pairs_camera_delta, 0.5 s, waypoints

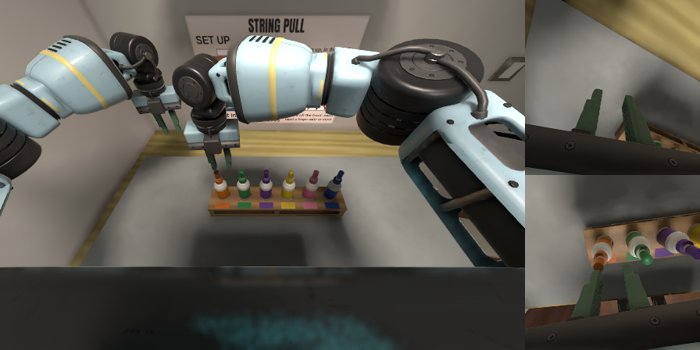R -109 -28 464, -1 65 76, 100 -7 7, 28. L -292 -149 562, 0 63 78, 97 -20 16, 28. Base. Head 0 50. Camera 1408, 0 -64 -77

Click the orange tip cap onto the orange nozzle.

R: position x=+64 y=-45 z=-54 grip=+32 | L: position x=+0 y=+0 z=+0 | base forward=+0 left=+0 turn_left=+0.0
